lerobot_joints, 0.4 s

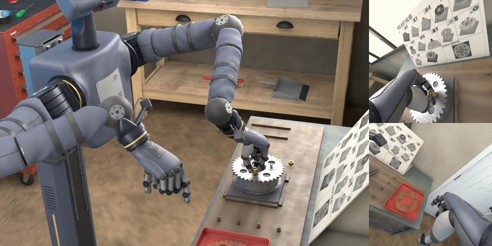R joints 119 81 -101 127 77 -76 48, 459 -323 1102, 0 0 -100, 100 0 0, 56, tips 15 -1 125, 15 95 126, 6 44 74, -10 40 65, -22 39 59. L joints 108 8 -117 94 76 -86 128, 552 39 970, 0 0 -100, -74 -67 0, 1, tips 15 -35 124, 17 -57 125, 6 -44 70, -10 -40 62, -21 -39 56. Torso joints 697. Base. Camera 939 -1208 1826, -38 79 -48, 91 42 -4
{"right_j1.pos": 119.4, "right_j2.pos": 80.8, "right_j3.pos": -101.1, "right_j4.pos": 127.1, "right_j5.pos": 77.4, "right_j6.pos": -75.9, "right_j7.pos": 48.0, "right_grip.pos": 58, "right_thumb_x.pos": 15.2, "right_thumb_y.pos": -1.4, "right_thumb_z.pos": 124.6, "right_index_x.pos": 14.7, "right_index_y.pos": 95.2, "right_index_z.pos": 125.6, "right_middle_x.pos": 6.3, "right_middle_y.pos": 43.9, "right_middle_z.pos": 73.8, "right_ring_x.pos": -9.9, "right_ring_y.pos": 39.8, "right_ring_z.pos": 65.5, "right_little_x.pos": -21.7, "right_little_y.pos": 38.7, "right_little_z.pos": 59.1, "left_j1.pos": 107.8, "left_j2.pos": 8.0, "left_j3.pos": -117.3, "left_j4.pos": 94.0, "left_j5.pos": 76.2, "left_j6.pos": -86.5, "left_j7.pos": 127.7, "left_grip.pos": 1, "left_thumb_x.pos": 14.9, "left_thumb_y.pos": -34.9, "left_thumb_z.pos": 123.8, "left_index_x.pos": 16.7, "left_index_y.pos": -57.5, "left_index_z.pos": 125.4, "left_middle_x.pos": 6.3, "left_middle_y.pos": -43.9, "left_middle_z.pos": 69.8, "left_ring_x.pos": -9.9, "left_ring_y.pos": -40.0, "left_ring_z.pos": 61.5, "left_little_x.pos": -20.7, "left_little_y.pos": -39.4, "left_little_z.pos": 55.6, "t1.pos": 697.5, "forward.pos": 0.0, "left.pos": 0.0, "turn_left.pos": 0.0}

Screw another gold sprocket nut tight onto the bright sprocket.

{"right_j1.pos": 119.6, "right_j2.pos": 80.8, "right_j3.pos": -101.0, "right_j4.pos": 127.1, "right_j5.pos": 77.6, "right_j6.pos": -76.1, "right_j7.pos": 47.9, "right_grip.pos": 59, "right_thumb_x.pos": 15.1, "right_thumb_y.pos": -1.4, "right_thumb_z.pos": 124.6, "right_index_x.pos": 14.8, "right_index_y.pos": 95.6, "right_index_z.pos": 125.6, "right_middle_x.pos": 6.4, "right_middle_y.pos": 43.6, "right_middle_z.pos": 73.1, "right_ring_x.pos": -9.9, "right_ring_y.pos": 39.9, "right_ring_z.pos": 65.6, "right_little_x.pos": -21.2, "right_little_y.pos": 38.4, "right_little_z.pos": 58.6, "left_j1.pos": 110.9, "left_j2.pos": 22.4, "left_j3.pos": -120.8, "left_j4.pos": 107.2, "left_j5.pos": 61.5, "left_j6.pos": -56.6, "left_j7.pos": 90.5, "left_grip.pos": 0, "left_thumb_x.pos": 16.3, "left_thumb_y.pos": -48.8, "left_thumb_z.pos": 119.0, "left_index_x.pos": 18.8, "left_index_y.pos": -43.6, "left_index_z.pos": 119.9, "left_middle_x.pos": 6.3, "left_middle_y.pos": -44.0, "left_middle_z.pos": 65.0, "left_ring_x.pos": -9.8, "left_ring_y.pos": -40.8, "left_ring_z.pos": 57.2, "left_little_x.pos": -21.0, "left_little_y.pos": -40.3, "left_little_z.pos": 52.6, "t1.pos": 696.5, "forward.pos": 0.0, "left.pos": -0.2, "turn_left.pos": 0.0}
